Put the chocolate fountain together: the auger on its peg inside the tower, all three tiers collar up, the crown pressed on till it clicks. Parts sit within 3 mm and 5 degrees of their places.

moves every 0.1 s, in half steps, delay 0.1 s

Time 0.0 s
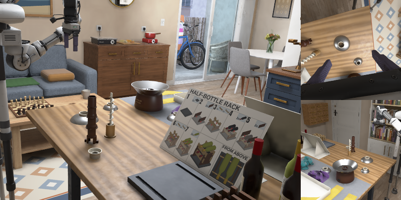C517 R399559643500600501442499581110e381539723

hold
R500494500
R500482500e500482500
R500466500e500464500
R500450500e500452500
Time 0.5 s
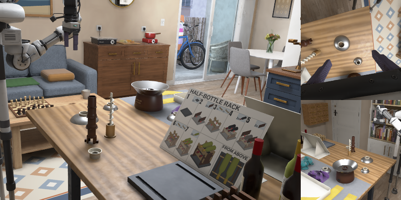C517 R400556643500600501442499581110e381538722

R500446500e499450498
R500448500e499452498
R500454500e500456498
R500456500e500458500
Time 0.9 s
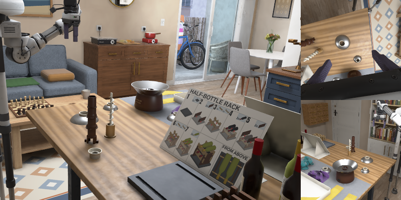C517 R399546643500600501442499581110e380528722

R500460500e500458500
R500470500e501462504
hold
hold
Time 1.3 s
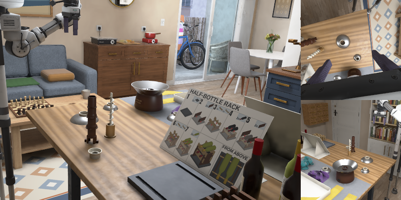C517 R399539643500600501442499581110e381520722

hold
hold
hold
hold
B500499500
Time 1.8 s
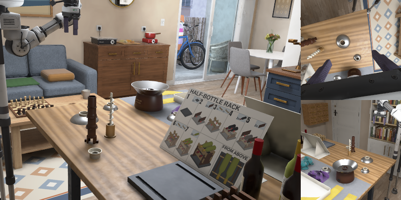C517 R399539643500600501442499581110e381519723

B500495500
B500490500
B500484500
B500479500
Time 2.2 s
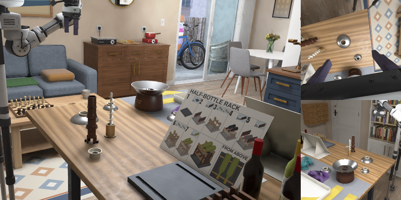C517 R401539642500600501442499581110e382519721

B500475500
B500471500
B500467500
B500463500
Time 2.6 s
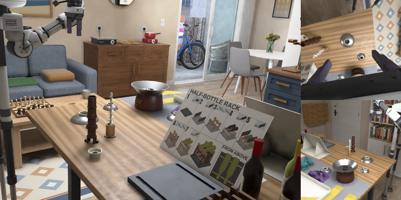C517 R407539633500600501442499581110e387519713

B500459500
B500457500
B500455500
B500454500
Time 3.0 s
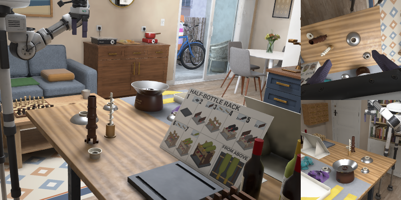C517 R417539620500600501442499581110e397519701

B500453500
B500453500
B500454500
B500455500
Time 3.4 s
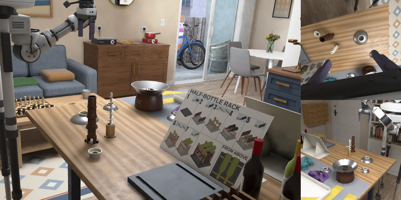C517 R428539604500600501442499581110e407519685

B500457500
B500459500
B500461500
B500464500
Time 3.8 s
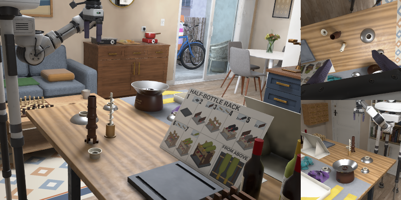C517 R439539589500600501442499581110e420519668

B500468500
B500473500
B500478500
B500483500
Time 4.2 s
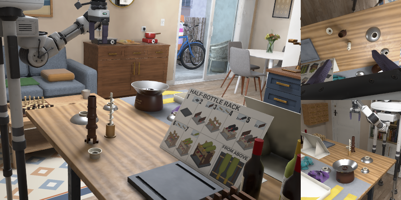C517 R445539580500600501442499581110e425519660

B500487500
B500492500
hold
hold
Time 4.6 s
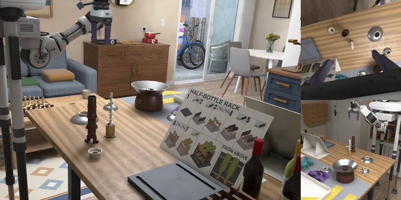C517 R448539576500600501442499581110e429519656

hold
hold
hold
R500520498500500500460
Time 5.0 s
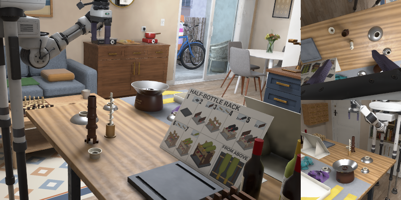C517 R448539577500600501442499581110e429519656

R501542496500500500460
R501574494500500502460
R501594490497500503500
R501610490497500503460
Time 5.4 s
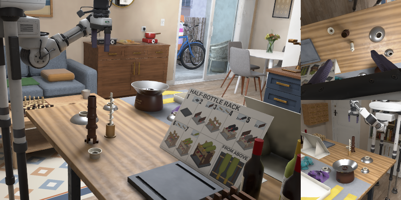C517 R448549576499600501442499581098e430522657

R502612490497500503460
R504614491497500503471
R508612494497500503500
R510602501497500503500
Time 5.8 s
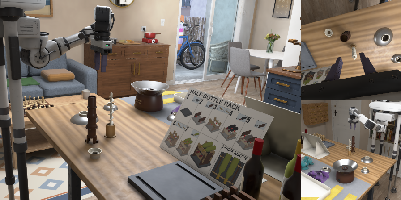C517 R448572574497600499442499581047e433534660

R515588506
R516564508
R515542508498498500500
R509520506
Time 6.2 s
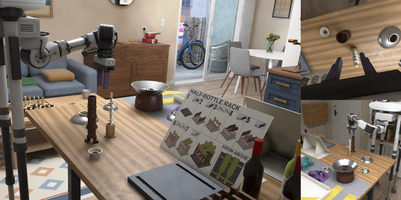C517 R451588575495600498442499581047e435544663

hold
hold
hold
R503512505
R507526512
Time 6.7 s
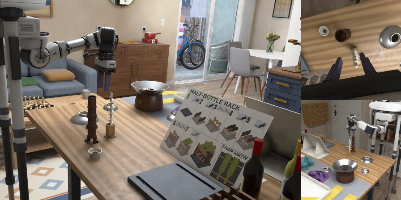C517 R452590576496600497441500581047e434546664

R514544520
R518552525
R522556526
R523556522
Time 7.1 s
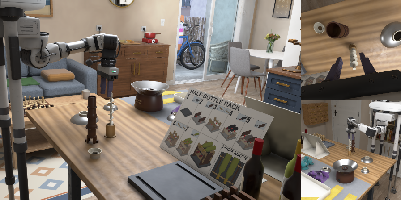C517 R455599579495600497441500581047e433550667

R522552520
R520544517
R516532512
R512522509500500498466
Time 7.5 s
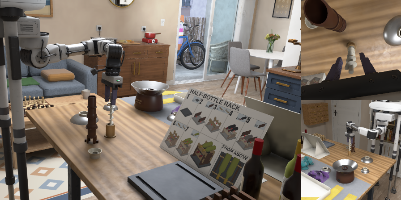C517 R459609583495600497441500581047e431556670

R505514505
R503508503
hold
hold
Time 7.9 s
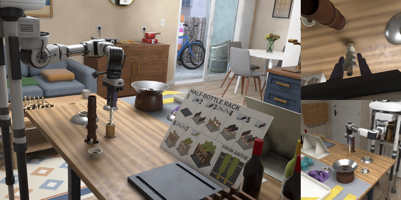C517 R460611584496600497441500581027e430557670

hold
R498478500
R498454500
R500422500
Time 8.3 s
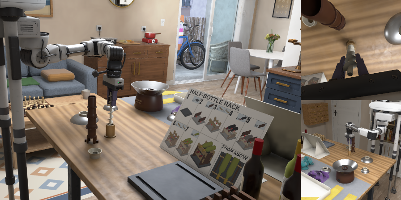C517 R460608584496600497441500581026e430557670

R501402502
R508398518500498502500
R515410539500494502500
R526428568500484500500e450442527
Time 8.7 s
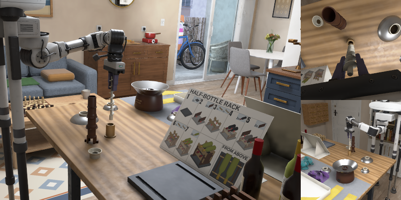C517 R461590586496600497441500580026e429548670

R535442589500476500500e435444537
R540454605500472500500
R541464607500470500500
R543470610502470500500
